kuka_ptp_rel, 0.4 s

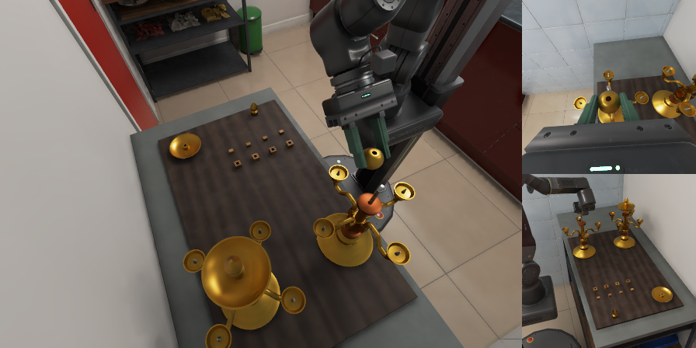R joints -28 13 92 50 59 97, 409 300 1204, 0 74 -67, 100 0 0, 39. Torso joints 536. Base. Camera 686 476 1581, -18 -51 -84, -92 40 -4

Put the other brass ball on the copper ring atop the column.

PTP_REL {A1 -5.06, A2 2.18, A3 -1.87, A4 -0.12, A5 -3.98, A6 3.19}
GRIP(29.2)
